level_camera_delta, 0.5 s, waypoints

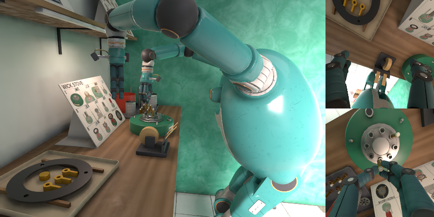R -79 230 1098, -1 100 -8, -46 -8 -89, 0, tips 0 -10 145, 12 10 148, -12 6 146. L -158 123 729, -1 100 1, -24 -1 97, 126, tips 0 75 145, 12 -74 147, -12 -74 147. Base. Camera 386, 1 24 97, 100 -4 0

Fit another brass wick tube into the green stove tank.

R502512438499485500499t500504498i500494497m500500500 L500500500
